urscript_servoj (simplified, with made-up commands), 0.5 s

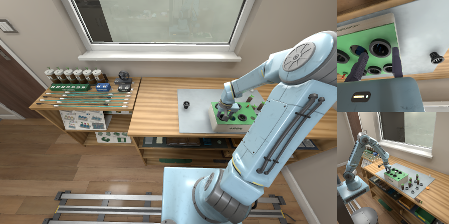R joints 35 28 25 122 -31 40 -6, 462 -105 131, -1 0 -100, -1 100 0, 58. Torso joints 496. Base. Camera 16 186 698, 63 2 -78, 3 -100 0
servoj([0.6072, 0.4874, 0.4427, 2.1266, -0.5360, 0.7027, -0.1095])
rq_move(49)
set_torso([0.496])
set_base([0.000, 0.000, 0.0000])

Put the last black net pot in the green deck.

servoj([0.4261, 0.5493, 0.4658, 1.9788, -0.5776, 0.8166, 0.0360])
rq_move(27)
